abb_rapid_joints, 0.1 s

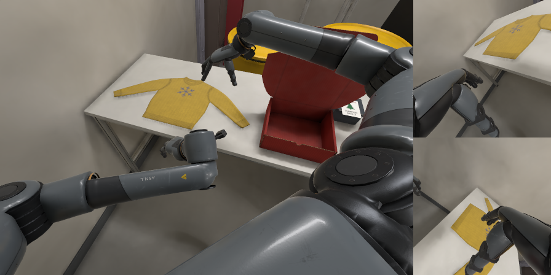R joints 44 84 -43 97 104 -54 -24, 609 -359 248, 1 0 -100, 75 67 1, 96, tips 17 -13 122, 29 106 123, 6 107 125, -18 107 121. L joints 64 13 -88 104 31 -104 123, 437 -121 114, 0 -1 -100, -94 -34 1, 96, tips 17 13 122, 29 -106 123, 6 -107 125, -18 -107 121. Torso joints 713. Base. Head -29 53. Camera 113 -36 660, 53 -29 -79, -48 -88 0
T_ROB_R: MoveAbsJ [44.3,83.7,-42.8,96.7,103.6,-53.9,-23.7], vmax, fine, tool0;
T_ROB_R: g_MoveTo 96.0;
T_ROB_R: Set_thumb [16.9,-12.8,121.9];
T_ROB_R: Set_index [29.1,106.0,123.5];
T_ROB_R: Set_middle [5.6,107.1,124.6];
T_ROB_R: Set_ring [-18.0,106.9,121.0];
T_ROB_L: MoveAbsJ [64.0,13.4,-87.8,103.8,30.8,-103.7,123.1], vmax, fine, tool0;
T_ROB_L: g_MoveTo 96.0;
T_ROB_L: Set_thumb [16.9,12.7,121.9];
T_ROB_L: Set_index [29.1,-106.0,123.5];
T_ROB_L: Set_middle [5.6,-106.9,124.6];
T_ROB_L: Set_ring [-18.0,-107.0,121.0];
Set_torso [712.5];
Set_base [0.0,0.0,0.0];
Set_head [-28.5,52.7];

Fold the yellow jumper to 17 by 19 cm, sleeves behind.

T_ROB_R: MoveAbsJ [44.5,83.4,-42.9,96.4,103.5,-54.1,-23.7], vmax, fine, tool0;
T_ROB_R: Set_thumb [16.8,-12.7,121.9];
T_ROB_R: Set_index [29.1,105.9,123.5];
T_ROB_R: Set_middle [5.6,107.0,124.6];
T_ROB_R: Set_ring [-18.0,106.8,121.1];
T_ROB_L: MoveAbsJ [64.0,13.4,-87.7,103.6,30.8,-103.6,123.0], vmax, fine, tool0;
T_ROB_L: Set_thumb [16.8,12.6,122.0];
Set_base [40.9,0.0,0.0];
